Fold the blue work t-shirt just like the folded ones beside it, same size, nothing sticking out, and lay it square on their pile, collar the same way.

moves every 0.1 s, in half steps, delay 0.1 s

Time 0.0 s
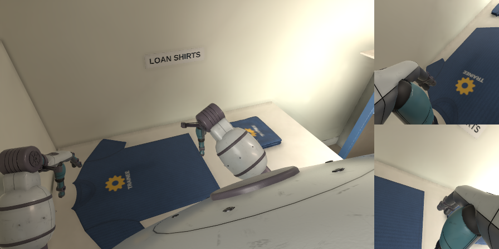C538 R517680445500600500503500600119t521486652i530630654m506630655e590678348 L383680394500600500498500400119t521513652i530370654m506370654e399702288

hold
R510500504
R528498508500502500500
R546496513500504500500
R554496517500504500500
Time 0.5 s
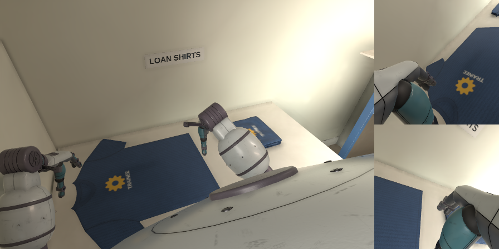C538 R521680446500600499504500600119t521486652i530630654m506630655e591678348 L382680394500600500498500400119t521513652i530370654m506370654e399702288

R562496519500506500500
R566496519500506500500
R570496521500506500500
R576494525500506500500
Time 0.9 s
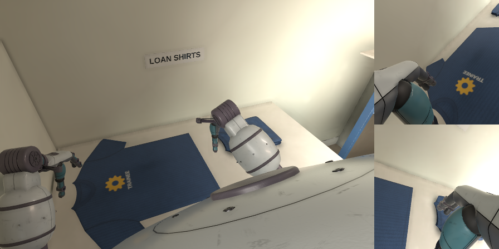C538 R534679451500600499508501600119t521486652i530630654m506630655e598677347 L383680394500600500498500400119t521513652i530370654m506370654e399702288

R582494525500506500500e544486495
R586494527500508500500e546484493
R588494527502508500500
R590492529502506500500
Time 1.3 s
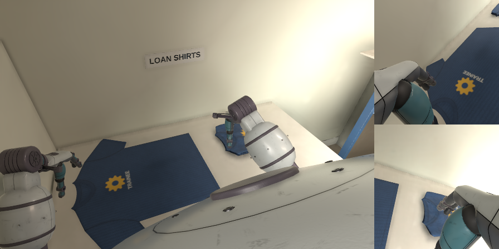C538 R552678456500600499513501599119t521486652i530630654m506630655e606674346 L383680394500600500498500400119t521513652i530370654m506370654e399702288

R592494529500506500500
R590492529500508500500
R590492527500508500500
R588492527502508500500
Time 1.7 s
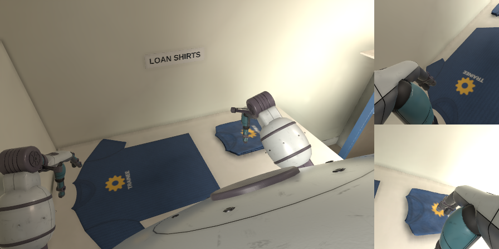C538 R572676462500600499518501598119t521486652i530630654m506630655e614671344 L383680394500600500498500400119t521513652i530370654m506370654e399702288

R586492527502508500500
R582494525500506500500
R578496523500506498500
R572496523502506498500e526480500
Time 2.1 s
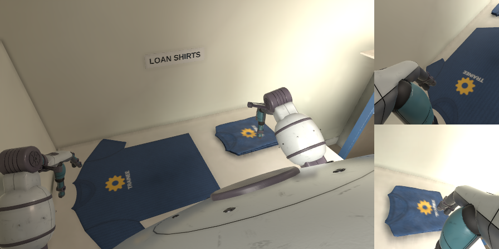C538 R590675468500600499523501597119t521486652i530630654m506630655e620667344 L383680394500600500498500400119t521513652i530370654m506370654e399702288

R566494521502506500500e524480500
R562494517502506500500
R552496515
R546498515500504500500
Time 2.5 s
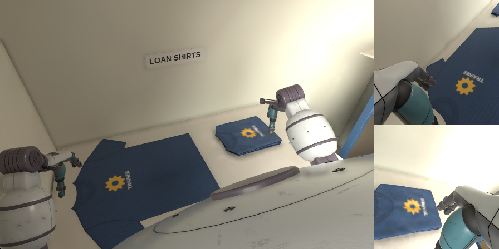C538 R604674472500600500527500596119t521486652i530630654m506630655e625663344 L383680394500600500498500400119t521513652i530370654m506370654e399702288

R532496512
R514498504
hold
hold
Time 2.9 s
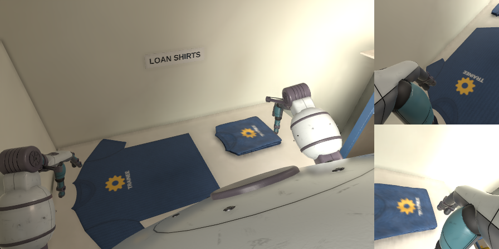C538 R610673474499600499528501596119t521486652i530630654m506630655e626661345 L383680394500600500498500400119t521513652i530370654m506370654e399702288

R498500498
R490506488t500501500 L506504504t500499500i500501500
R482512474500498498500t500508502i500495501m500497500 L512508506t500492502i500505501m500503500
R475516464500496500500t500501500i500499500m500499500 L518512508t500499500i500501500m500501500
